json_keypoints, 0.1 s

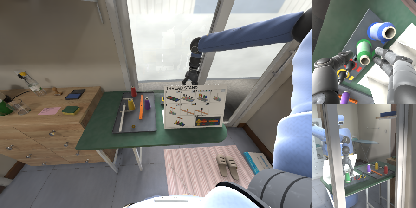R 807 -437 114, -1 -1 -100, -93 -37 1, 59, tips 0 -42 177, 15 40 178, -15 40 178. Base. Camera 138 -23 638, 72 -14 -68, -19 -98 0
{"arm": {"points": [807.7, -436.3, 233.5, 843.4, -422.6, 113.1, 769.8, -451.9, 114.0], "thumb": [0.0, -41.6, 176.7], "index": [15.2, 40.3, 178.4], "middle": [-15.2, 40.0, 178.3]}, "base": [0.0, 0.0, 0.000]}

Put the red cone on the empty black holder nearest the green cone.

{"arm": {"points": [808.3, -435.8, 243.6, 844.3, -421.9, 123.1, 770.0, -451.5, 124.1], "index": [15.2, 40.5, 178.3], "middle": [-15.2, 40.1, 178.2]}}
